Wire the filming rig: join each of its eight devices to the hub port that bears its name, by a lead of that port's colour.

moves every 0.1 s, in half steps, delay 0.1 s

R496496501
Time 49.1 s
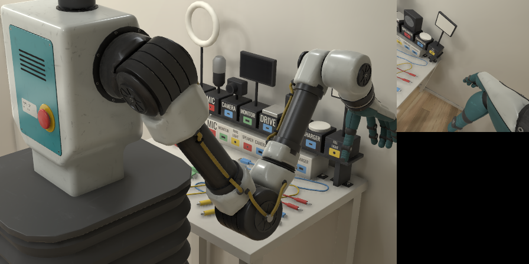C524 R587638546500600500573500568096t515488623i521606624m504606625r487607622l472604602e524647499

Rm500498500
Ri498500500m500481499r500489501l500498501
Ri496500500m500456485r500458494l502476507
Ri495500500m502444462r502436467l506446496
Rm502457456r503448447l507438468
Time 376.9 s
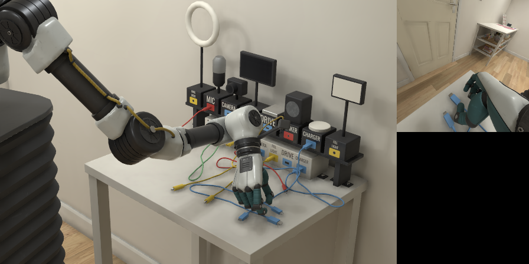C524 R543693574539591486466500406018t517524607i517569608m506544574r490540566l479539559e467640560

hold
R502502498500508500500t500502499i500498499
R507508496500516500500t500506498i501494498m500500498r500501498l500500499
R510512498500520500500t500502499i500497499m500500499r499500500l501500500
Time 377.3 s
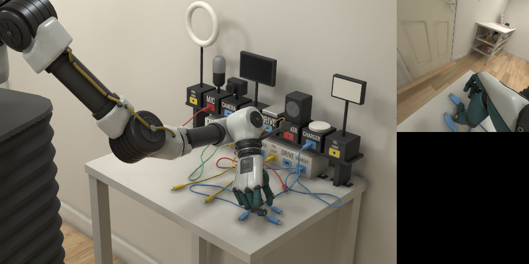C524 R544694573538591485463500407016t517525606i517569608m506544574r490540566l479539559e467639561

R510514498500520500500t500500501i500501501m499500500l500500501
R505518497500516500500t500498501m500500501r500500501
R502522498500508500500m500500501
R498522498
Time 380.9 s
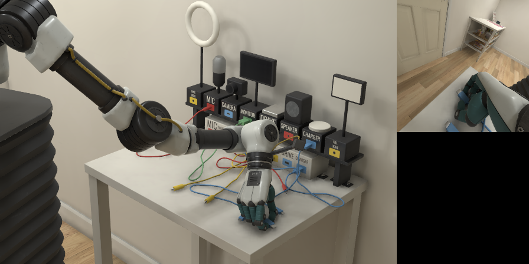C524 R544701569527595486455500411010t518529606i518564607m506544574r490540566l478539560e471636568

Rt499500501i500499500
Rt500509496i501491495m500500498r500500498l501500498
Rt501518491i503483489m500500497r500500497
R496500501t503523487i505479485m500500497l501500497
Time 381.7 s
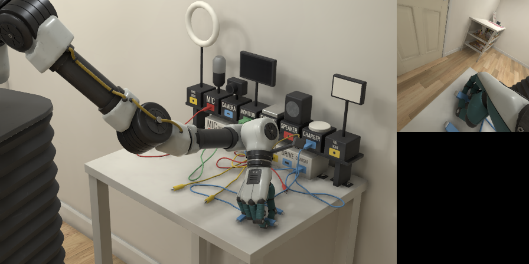C524 R544700569527595487456500410004t518533606i518560608m506544569r490540561l479540556e471636566

R488478490499482496500t502513492i503486492m500500497l501501498
R488478490499480496500t501510494i502489493m500500497r500501497l501501498
R482478491497476496500m500500497l500501498
R474480493497474496500m500500497r499501498l500500498
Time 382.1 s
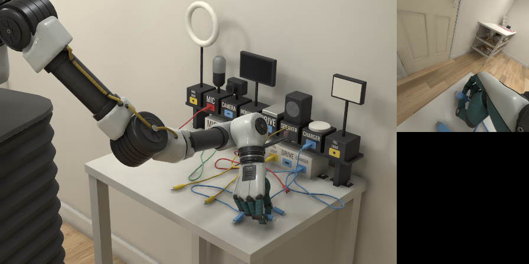C524 R542695567531595490469500405004t518533606i518560608m506544566r491541559l479541554e469637554

R464482495499470494500
R458480496499468494500m500501498r499501498l500501498
R454480497499468496500
R454480497501468496500t502512493i503487492r500502499l500501499
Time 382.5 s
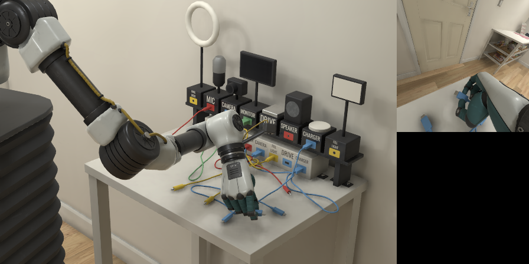C524 R535692566536593496491499400004t518533606i518560608m506544563r490541556l478541551e466636538

R458482503501468494500t501510494i502489493
R463482510501468494500t501511494
R477482525501468496500t501510495
R491484545501468496500i502489494
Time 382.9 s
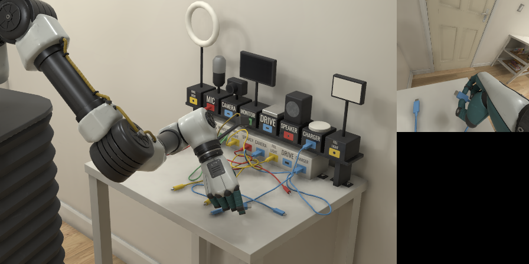C524 R526688568540592506515500401004t518533606i518560608m506545562r490543556l478542551e464629524

R502486561501466496500
R509488572501466494500
R511488573501466494500
R513488575503466493500t502512493i503487492
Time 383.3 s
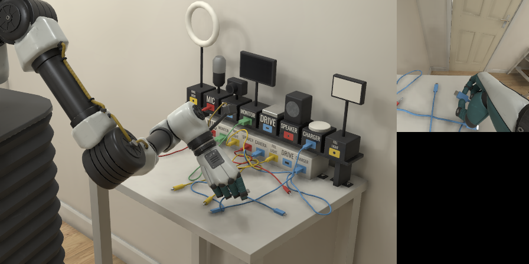C524 R527686581540590516539500408004t518533606i518560608m506545562r490543556l478542551e460635526

R518488576505466493500t502511494i503488493
R523490581505468495500
R532494585503472495500t502513493i501486492
R540498584501478496500t502516491i500484490
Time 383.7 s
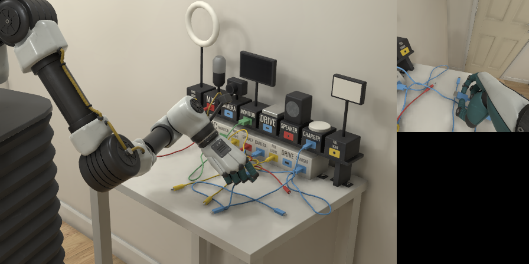C524 R532684598538588528559500420004t518533606i521559608m506545562r490543556l478542551e456642535

R548502582502484498500t503518489i501482487
R553504579502490498500t503521487i503479485
R554506575502492498500t504523485i504477483
R549506572502494500500
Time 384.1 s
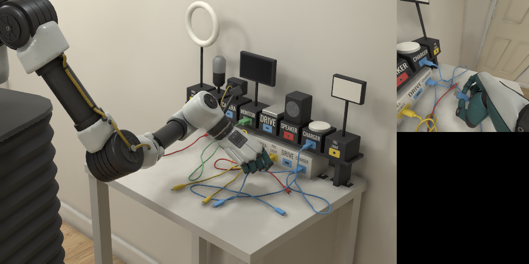C524 R543685615536587533568499427004t518533606i519560608m506545562r490543556l478542551e456647553

R541504559502494500500t504524484
R532502545502496498500
R520500527
Rt502523484i505478484
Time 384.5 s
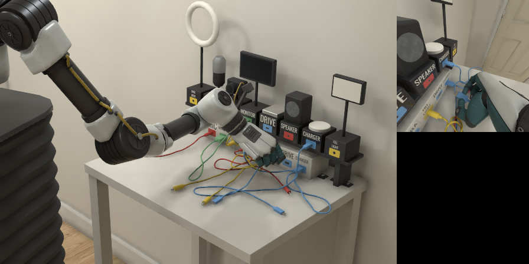C524 R551687627535587535571500430004t519533607i518560608m506545562r490543556l478542551e458646570

Rt502519487i504481487r500501499
Rt501515491i503485491m500501498r500501498l500501499
R498496498t500511494i502489494
Rt500510494m500501500r500500499
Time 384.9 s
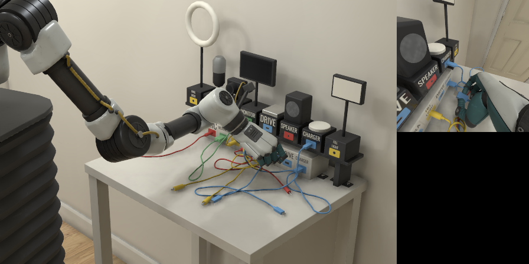C524 R552687628535587535571500429004t519533606i519560608m506545561r490544555l478542550e458646572

Rm500500501r500500501
hold
hold
hold
R500496502
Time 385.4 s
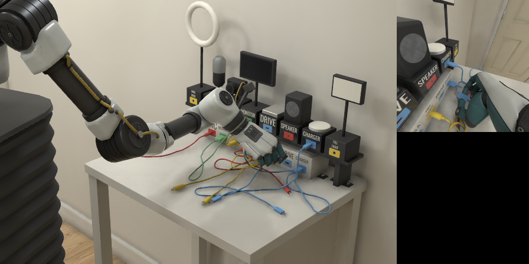C524 R552687628536587535571500429005t519533606i518560608m506546562r490544555l478543550e458646572

R510500510497496505500
R519504521495494507500
R524512526494494509500
R521520524493496507500
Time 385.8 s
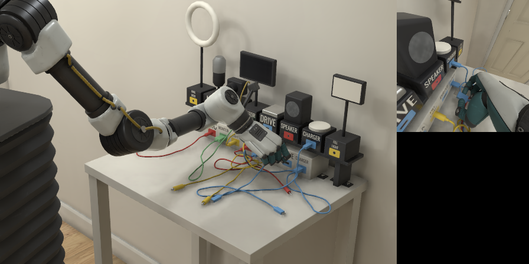C524 R555688630531589534573501431005t519533606i518560608m506546562r490544555l478543550e460644576

R515522515495498505500
R506522507t501513493i503487492m500499501l500499501
R500520502t501512493
R500520500t501510494i501489493
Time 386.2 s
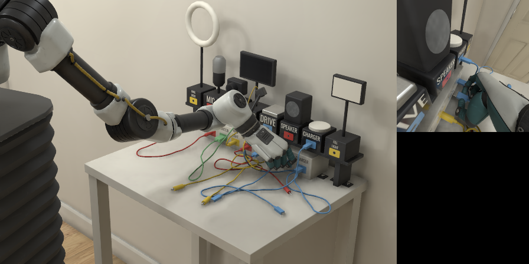C524 R558694634528591532574501432004t519533606i522559608m506545562r490544556l478542550e462640585

R500510500t502510495
R498500500l501500500
Rt501512494i501487493
hold
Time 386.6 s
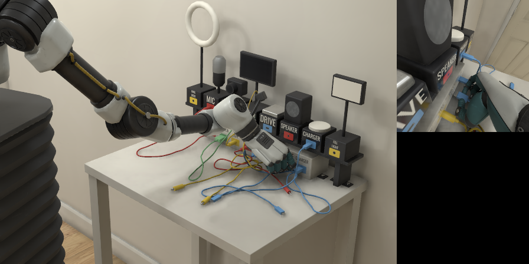C524 R558696634528591532574501432004t519533606i519560608m506545563r490544556l478542551e462639587

hold
hold
hold
hold
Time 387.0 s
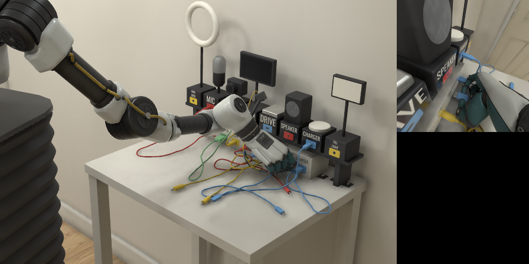C524 R558696634528591532574501432004t518534606i521559608m506545563r490544556l478542551e462639587

hold
R498496498500504500500
R500496498500510500500
R500498500500512500500
R500500502500512500500
R500500502500510500500
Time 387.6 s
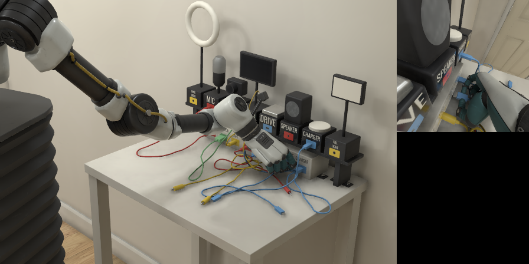C524 R558697634529591530570501428004t518534606i521559608m506545563r490544556l478542551e462638590

R500498502500506500500
R501496504
R503494504
R503492505
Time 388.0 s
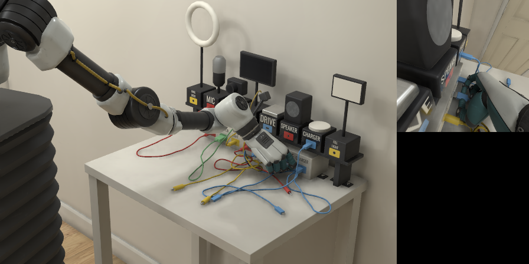C524 R559697634531591528566501425004t517534606i521559608m506545563r490544556l478542551e463635594

R503490505t502513493i500486491
R501490506t502516492i500483490
Rt503518490i502481488
Rt504521487i505478485
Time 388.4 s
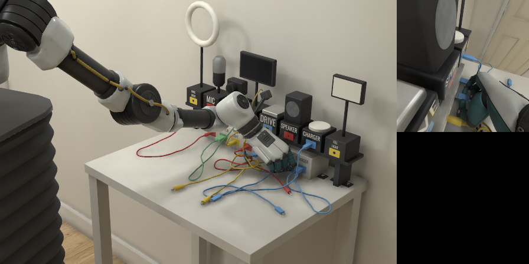C524 R560696635531591529566501425004t516533606i518560609m506545563r490544556l478542551e463634596

Rt504523485i505476483
R500494502t505526483i506474481
R499490504504502497500
R499488506507502493500
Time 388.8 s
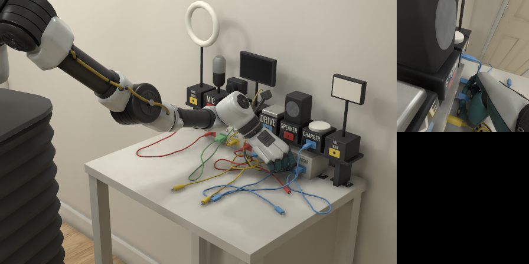C524 R560696635531591529566501425004t516534606i518560609m506545563r490544556l478542551e463634596

R506490511i506474480
R509492514503500495500
R507492515504500497500
hold
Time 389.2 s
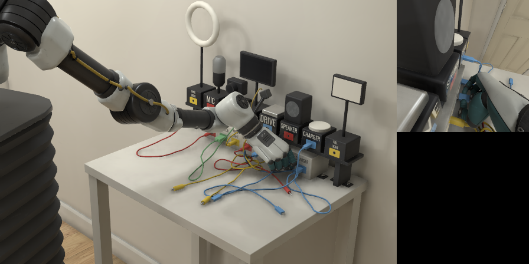C524 R561696636535589531565501424003t514534606i518560609m506545563r490544556l478542551e463634596

hold
hold
hold
hold
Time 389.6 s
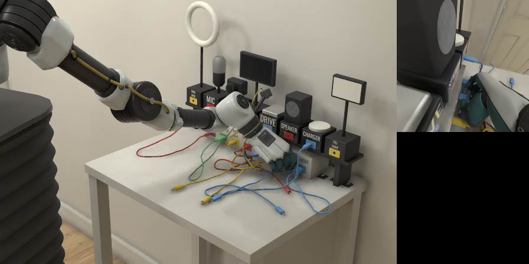C524 R561696637535588531565502424003t514534606i518560609m506545563r490544556l478542551e463633597

hold
R498494500t504515492i503483490
R498494498t500501499i500498499
R497494496t500498500i500502500
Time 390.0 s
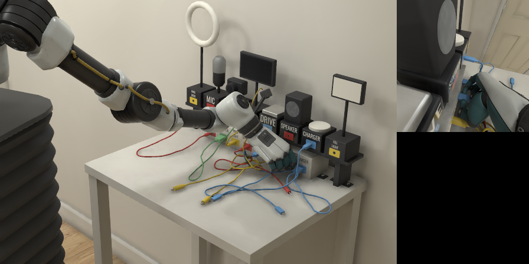C524 R561696637535588532565502424003t514534606i519560609m506545563r490544556l478542551e463633597

R495494495t499496501i499504500
R484498481500496498500t500492501i499508499m500499502r500499502l500499501
R471502467499494496500t502492501m500499506r500498503l500498504
R474502473499494496500t503493501i499504499m500499508r500498507l501497504
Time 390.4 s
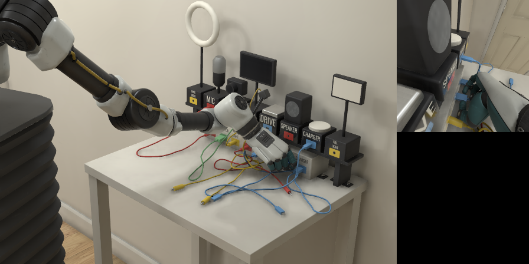C524 R560696635535588532566501425010t514530607i518564608m506544564r490543557l478541551e462636593

Rt503496500m500499507r500499504l501499505
Rt502502499i500499499m500500506
Rr500500502l500500502
Rl500500502
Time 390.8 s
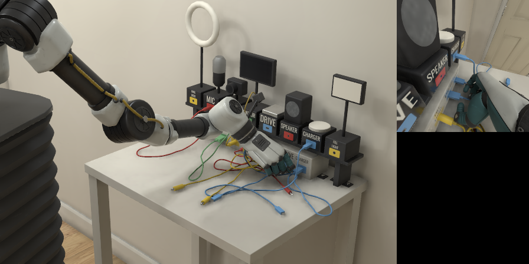C524 R558696632536588532568500426015t517526607i517567608m506543573r490541562l479540556e460641586

Ri500499500
Rt499496500i499504500r500500502l500500502
R498494498
hold
Ri500501500r500499501
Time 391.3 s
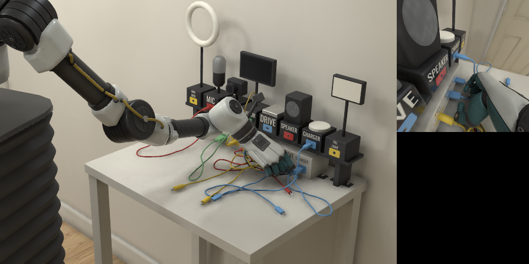C524 R558696632535588532568500426017t517525606i517570608m506543574r490541564l478539559e460641586

R495490495
R487482488r500499501
R476474474500498500500
R463468461500494500500
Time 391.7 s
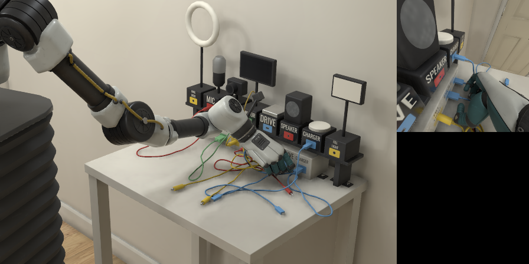C524 R557695631535588532568500426019t517523606i517571608m506543574r490540565l478539559e460642584

R464470452500502500500
R472478453498518500500
R485486456498530502500
R492492459498536502500
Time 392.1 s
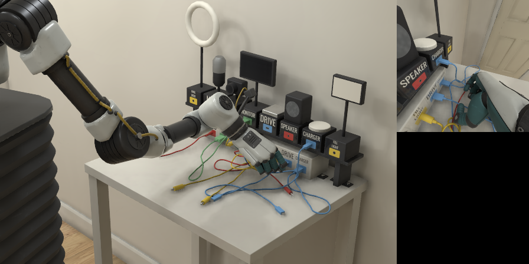C524 R550690622536588531565500424019t517523606i517571608m506543574r490540566l478539559e458646570

R494494462498538502500
R494494462496538503500
R494494462498538502500
R494494460498538502500
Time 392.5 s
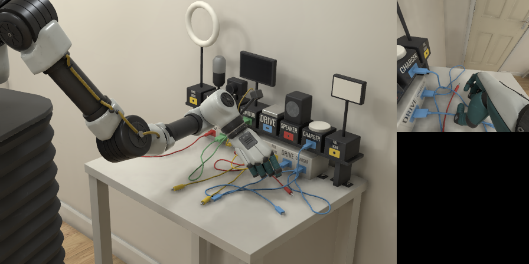C524 R549689613542589519542500409019t517523606i517571608m506543574r490540566l478539559e459645572

R496494460499536504500
R496494460499536504500
R495498456498536502500
R494504452500536502500
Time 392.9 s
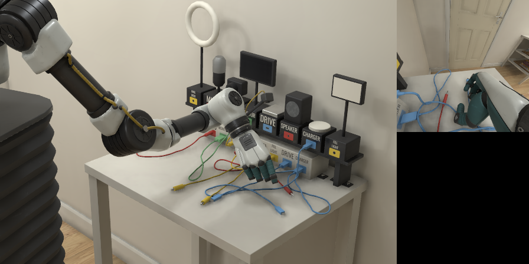C524 R549688604543590507516500401019t517523606i517571608m506543574r490540566l478539559e462643575

R493508448500534502500
R493510446501532504500
R494512450499526504500
R493510458498520502500
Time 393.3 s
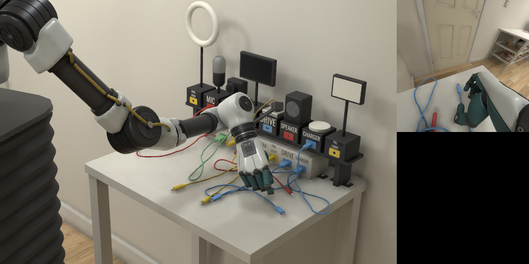C524 R548691593542591497491501400019t517523606i517571608m506543574r490540566l478539559e465641574

R494506473500514500500
R496500489500508500500
R498498498
hold
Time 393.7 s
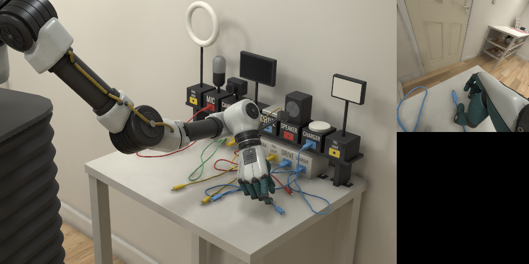C524 R547693587540591492480500402019t517523606i517571608m506543574r490540566l478539559e466640572

hold
hold
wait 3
R508510500500498498500
R516524499500496498500
